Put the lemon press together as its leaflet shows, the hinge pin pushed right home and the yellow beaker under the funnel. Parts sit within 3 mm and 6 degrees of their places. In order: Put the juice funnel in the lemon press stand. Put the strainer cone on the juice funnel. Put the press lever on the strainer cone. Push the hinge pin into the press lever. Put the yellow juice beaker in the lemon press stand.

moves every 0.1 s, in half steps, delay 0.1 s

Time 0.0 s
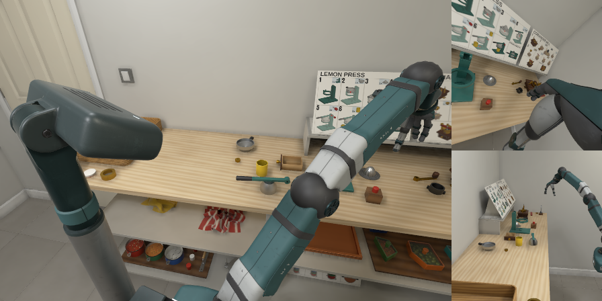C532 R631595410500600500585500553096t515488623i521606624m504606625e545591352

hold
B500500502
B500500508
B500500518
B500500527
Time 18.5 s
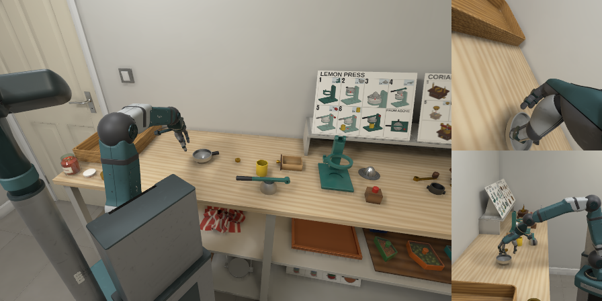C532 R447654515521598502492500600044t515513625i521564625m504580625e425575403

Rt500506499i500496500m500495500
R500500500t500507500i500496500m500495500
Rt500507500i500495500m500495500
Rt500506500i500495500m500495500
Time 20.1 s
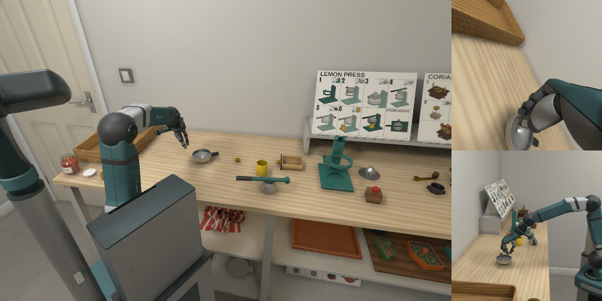C532 R446654515521598502492500600004t516534624i521550625m504556625e425575403

R517504498503508503500t500488500i500520500m500516500
R538512496511518507500t499475500i500529501m500523500
R562514506515524507500t500465500i500534501m500534500
R581512523515528507500t500465499i500537499m500538500
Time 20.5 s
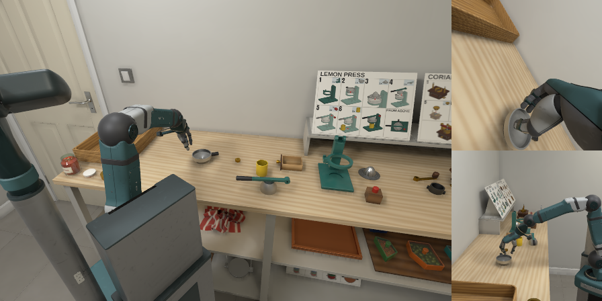C532 R451655515518598505501495600037t515520625i521572626m504572625e426575403

R592508535513528507500t500463492i500533494m500538494
R597506541513526505500t500476493i500525493m500525494
R597506543513524505500t500486494i500516493m500514495
R598506545513524505500m500505498
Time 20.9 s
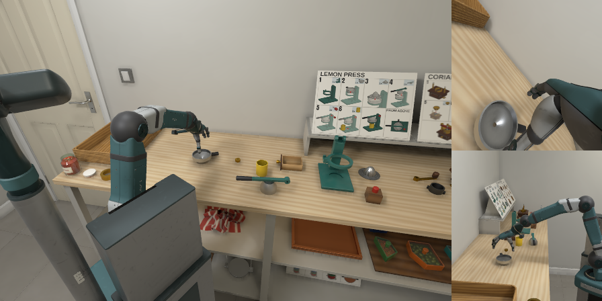C532 R470657524515598511521486597096t515481619i521610621m504613621e431578410

R593512544515524505500
R586518538518522504500
R564526525518518504500
R538530513516514504500
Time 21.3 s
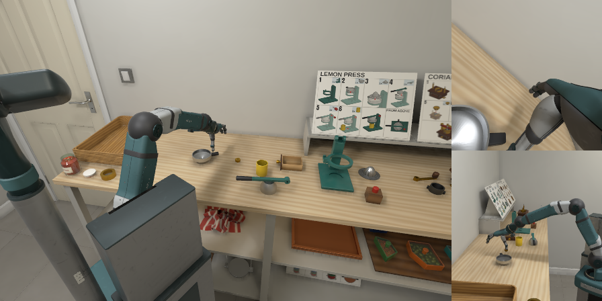C532 R488660533512597519538477590096t515478618i522616618m504616620e438583420

R518522504510508502500
hold
R502500498502500498500
hold
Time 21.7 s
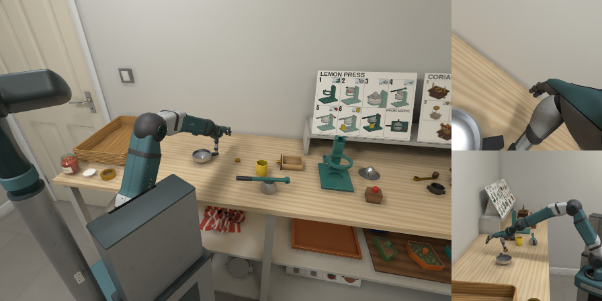C532 R492664534512596524543473586096t515478618i522616618m504616620e441585423

R500500500
hold
hold
R500520500
R500538502
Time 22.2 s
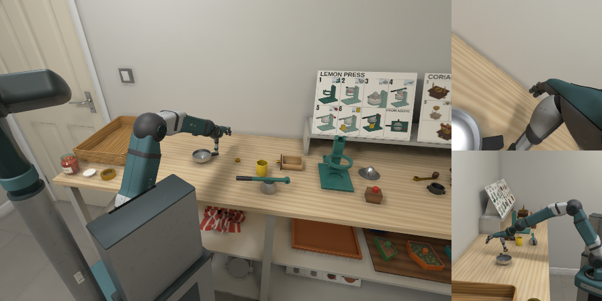C532 R492664534512596525543472586096t515478618i522616618m504616620e441585423

R498534510
R498518520500498500500
R494508534500496500500
R491504547500496500500
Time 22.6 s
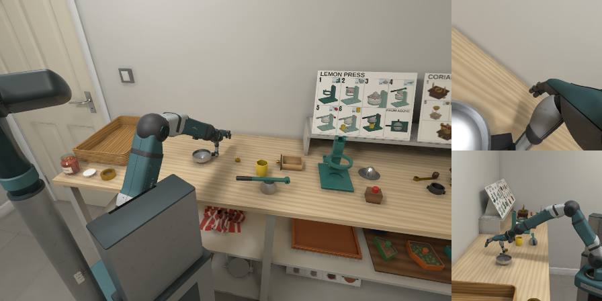C532 R492670536512596525542472586096t515478618i522616618m504616620e442587426

R488500553500494500500
R482500551500494500500
R474500550500494500500
R469500546500492500500
